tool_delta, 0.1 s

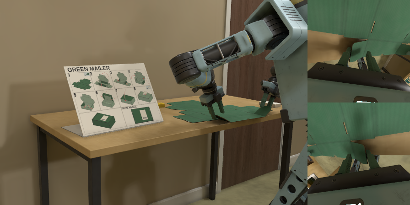R 588 337 1747, -37 90 -24, 74 44 51, 44. L 307 339 1565, 37 90 23, 75 -43 50, 46. Base. Camera 379, 0 18 98, 100 -1 0

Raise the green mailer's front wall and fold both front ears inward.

R500469492509500500499 L500532492492500500499 B500500500
